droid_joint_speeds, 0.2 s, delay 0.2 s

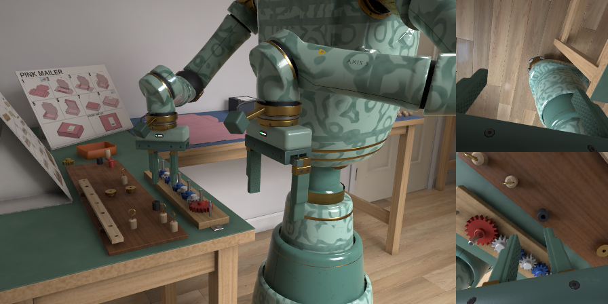R joints 41 16 -59 96 85 -127 50, 403 -67 82, -1 0 -100, 81 -58 -1, 32. L joints 32 60 -44 126 101 -118 92, 344 286 154, 0 0 -100, 0 -100 0, 110. Torso joints 393. Base. Camera 694 790 403, -45 -85 -28, -88 47 1

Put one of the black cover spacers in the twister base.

[-0.01, 0.02, 0.01, 0.02, -0.03, 0.04, -0.07, 0.71, 0.00, 0.00, 0.00, 0.00, 0.00, 0.00, 0.00, 0.00, 0.000, 0.000, 0.000, 0.00]
